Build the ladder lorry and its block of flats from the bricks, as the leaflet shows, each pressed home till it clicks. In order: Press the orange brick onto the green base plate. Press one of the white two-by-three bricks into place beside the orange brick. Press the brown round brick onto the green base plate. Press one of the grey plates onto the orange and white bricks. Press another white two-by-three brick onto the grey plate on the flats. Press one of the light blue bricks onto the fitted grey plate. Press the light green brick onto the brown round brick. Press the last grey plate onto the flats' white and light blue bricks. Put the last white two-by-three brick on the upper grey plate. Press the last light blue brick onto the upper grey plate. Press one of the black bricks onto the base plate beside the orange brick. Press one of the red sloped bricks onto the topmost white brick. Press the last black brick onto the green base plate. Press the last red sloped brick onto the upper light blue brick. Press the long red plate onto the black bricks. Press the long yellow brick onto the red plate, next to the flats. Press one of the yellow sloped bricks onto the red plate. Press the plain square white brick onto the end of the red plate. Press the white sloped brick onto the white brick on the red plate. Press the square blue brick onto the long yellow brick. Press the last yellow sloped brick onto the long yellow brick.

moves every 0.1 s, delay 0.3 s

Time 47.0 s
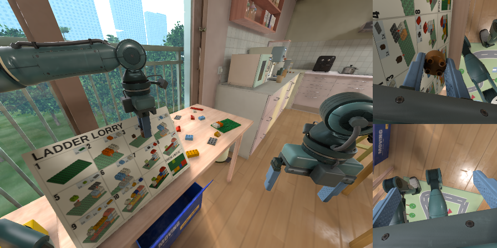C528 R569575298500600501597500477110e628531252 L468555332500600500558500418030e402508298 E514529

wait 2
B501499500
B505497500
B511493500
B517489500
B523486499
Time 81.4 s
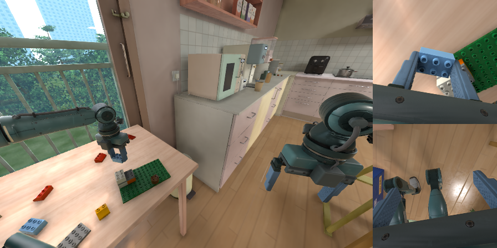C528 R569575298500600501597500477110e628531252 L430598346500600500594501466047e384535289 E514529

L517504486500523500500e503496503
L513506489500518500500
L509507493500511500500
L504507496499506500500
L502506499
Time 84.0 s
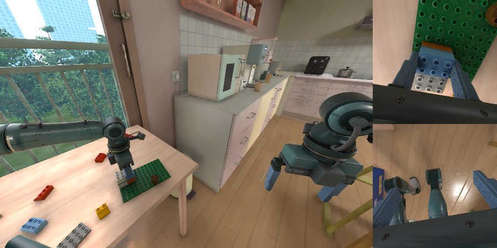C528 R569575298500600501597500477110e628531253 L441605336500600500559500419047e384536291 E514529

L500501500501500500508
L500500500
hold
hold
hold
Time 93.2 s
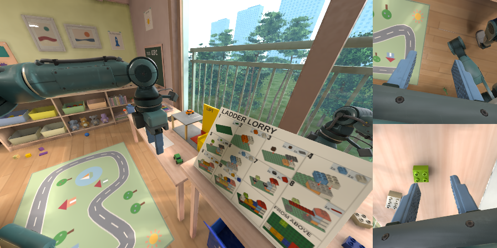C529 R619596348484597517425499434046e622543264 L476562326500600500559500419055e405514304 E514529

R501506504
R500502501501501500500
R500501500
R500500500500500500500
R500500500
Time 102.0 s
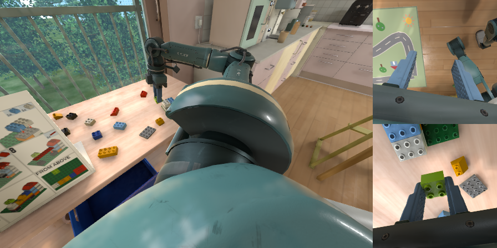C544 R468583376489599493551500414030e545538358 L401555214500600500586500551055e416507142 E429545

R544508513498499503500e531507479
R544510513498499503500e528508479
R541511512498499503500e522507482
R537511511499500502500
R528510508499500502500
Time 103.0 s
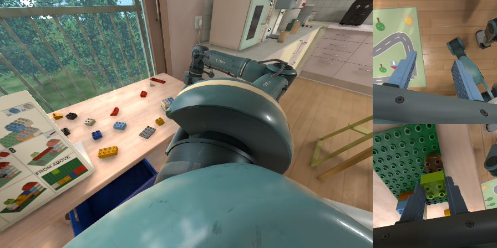C544 R505592388479597487553500415030e569542341 L401555214500600500586500551055e416507142 E429545

R500504500
hold
R499501500
hold
hold
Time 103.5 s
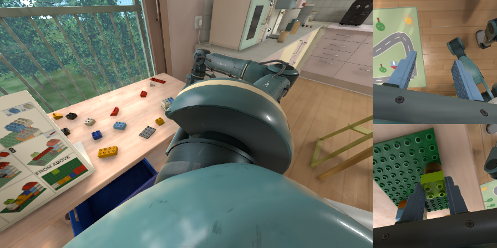C544 R506595388479597487553500415030e569543341 L401555214500600500586500551055e416507142 E429545

hold
R500502499500499501500
R499505499
R499505499
R499504500
R500503500
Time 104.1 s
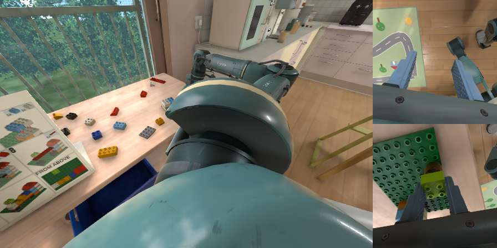C544 R506596388478597487554500416030e570543341 L401555214500600500586500551055e416507142 E429545

R500504500
R500506500
R500509500
R500512500e500506499
R501514500e500506499
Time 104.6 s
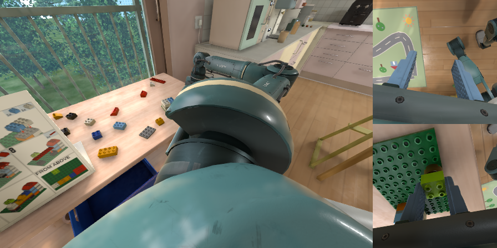C544 R506598388478597486554500416030e569543341 L401555214500600500586500551055e416507142 E429545

R501515500e501502499
hold
hold
hold
R500508500500500500500
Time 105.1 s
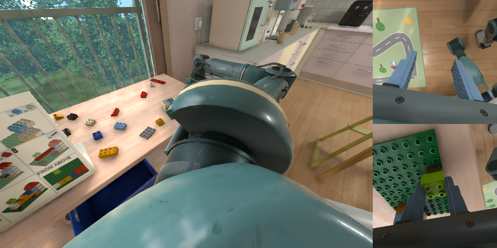C544 R505599389478597487554501416030e569544342 L401556214500600500586500551055e416508142 E429545

R501502500500500501510
R500501500500500501509
hold
R500501500
hold
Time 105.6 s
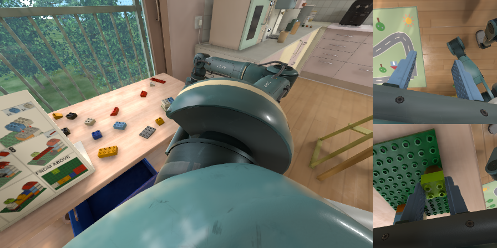C544 R506598388477597487554501416030e570543340 L401555214500600500586500551055e416507142 E429545

hold
hold
hold
R500492500
R498482498500499500500
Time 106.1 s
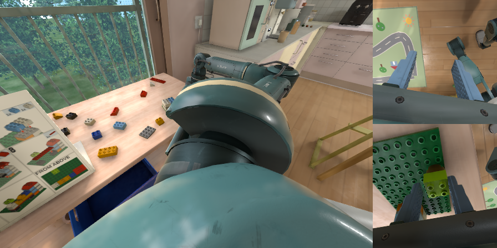C544 R506598388477596487554501416039e570543340 L401555214500600500586500551055e416507142 E429545

R489480490501496498500
R478485481502493497523e495499505
R467491472502490496500e488499511
R461497467503488495500e485498514
R458501464504487495500
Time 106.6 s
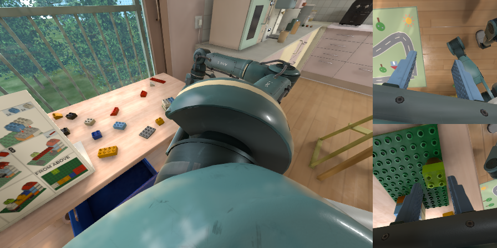C544 R503592385479597487557501418039e569542341 L401555214500600500586500551055e416507142 E429545

R458502464504488495500
R458502464504488496500
R458504464504487496500
R459505464504487496500
R460506465504487496500
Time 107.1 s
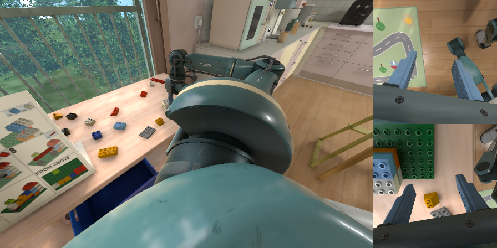C544 R483592368490599491573501432062e558540351 L401555214500600500586500551055e416507142 E429545

R463507468504488497500
R468508472504490498500
R476509479503493499500
R484510486502495499500
R491508493
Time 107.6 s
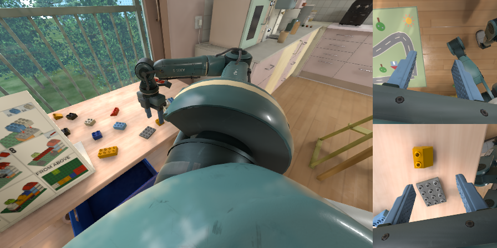C544 R464594351498600497585500448062e540538359 L401555214500600500586500551055e416507142 E429545

R496506497
hold
hold
hold
R500504501
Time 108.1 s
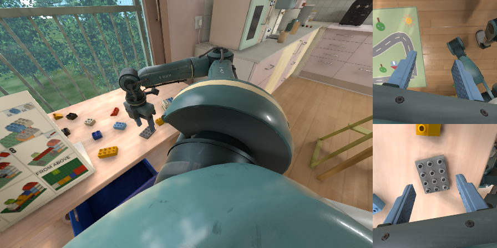C544 R456599344500600500589500455062e529538362 L401555214500600500586500551055e416507142 E429545

R499508501
R499513501
R500515501
R501514500
R500511500
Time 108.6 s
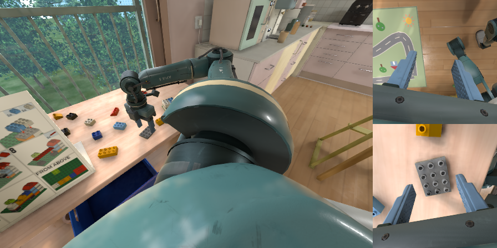C544 R456602345500600500589500455062e529538362 L401555214500600500586500551055e416507142 E429545

R500507500
R500504500
R500502500
hold
hold
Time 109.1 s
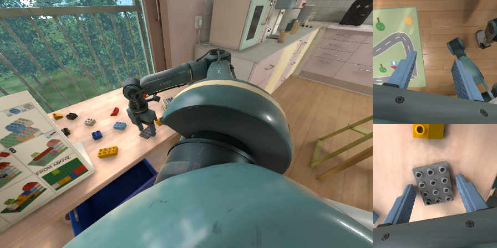C544 R456607345500600500589500455062e528539362 L401555214500600500586500551055e416507142 E429545

R500500500500500500460
R500500500500500500460
R500500500500500500460
R500500500500500500460
R500500500500500500490
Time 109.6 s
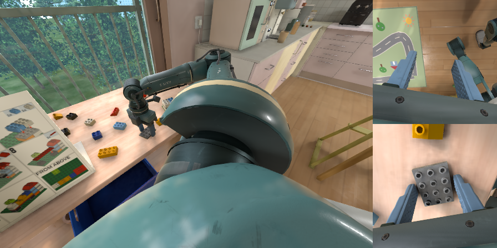C544 R456607345500600500589500455051e528539362 L401555214500600500586500551055e416507142 E429545

R500500500500500500490
R500500500500500500490
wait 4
R500492500
R501484502
R505479511500504500500
R510479523500508500500
R515480534500512500500
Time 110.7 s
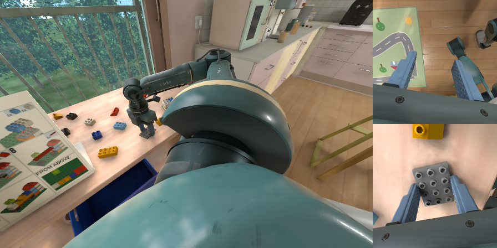C544 R456605345500600500589500455046e529539362 L401555214500600500586500551055e416507142 E429545

R519482540500514500500
R520485543500515499500
R520486544500515499500
R520487544501516500500e514502495
R521488544501516500500e511503496
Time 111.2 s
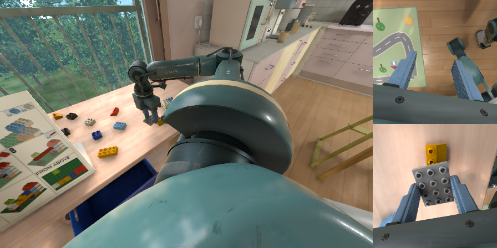C544 R462595357499600500581500442046e537538360 L401555214500600500586500551055e416507142 E429545

R519490541501514500500e507503497
R517493537500513500500e504501498
R514498529500510500500
R511502522500508499500
R506505513501505499500
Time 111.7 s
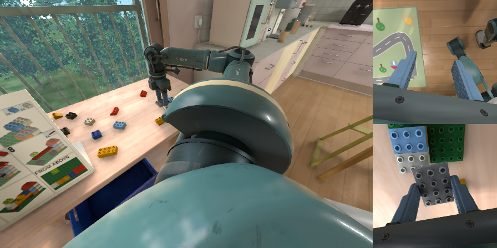C544 R473588382500600500561500420046e544537358 L401554214500600500586500551055e416507142 E429545

R502506507
R501506502
R500505500
R500504500
hold
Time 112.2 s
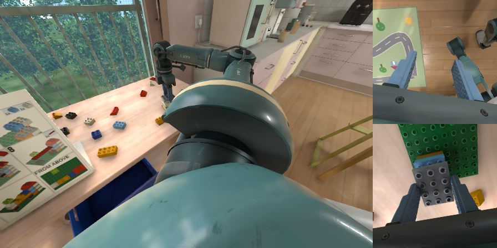C544 R477589390500600500552500415046e544537358 L401554214500600500586500551055e416507142 E429545

R500501500
hold
hold
R500501500500500501500
R500503500
R500504500500501501500
